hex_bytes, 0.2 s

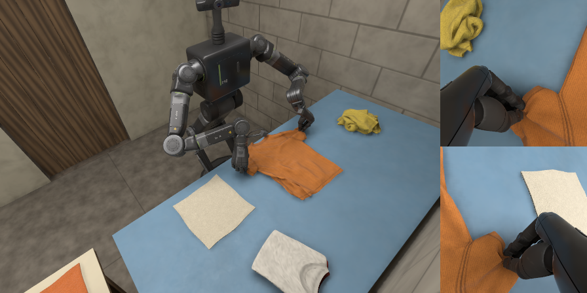R 36 879 759, 3 98 21, -13 21 -97, 0, tips 14 36 125, 20 50 125, 4 52 126, -12 47 121, -28 49 109. L 371 879 1016, -21 98 2, -98 -21 5, 0, tips 14 -38 125, 24 -49 125, 4 -48 126, -13 -47 122, -28 -49 110. Base. Camera 1712, -6 69 72, 100 9 0

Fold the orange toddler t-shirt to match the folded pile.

7FE810802800800800FFF8008008008008008008008008008008008008008008008027EF8027FF8027F2FFF800800800800800800800800800800800800800800800800800800
